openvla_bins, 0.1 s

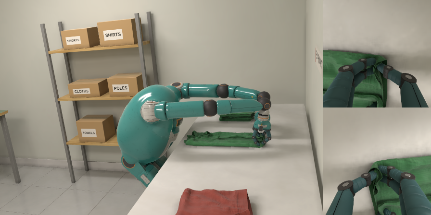R 564 205 1971, 1 95 31, -94 -10 32, 1, tips 0 -8 141, 12 9 144, -12 10 144. L 602 163 2099, 2 95 31, 94 9 -33, 2, tips 0 8 142, 12 -11 144, -12 -11 144. Base. Camera 809, -11 -96 -27

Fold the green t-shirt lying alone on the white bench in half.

128 128 128 128 128 128 0 128 126 129 128 130 129 128 129 129 128 128 128 128 128 128 1 128 129 129 128 128 128 128 128 129 128 128 128
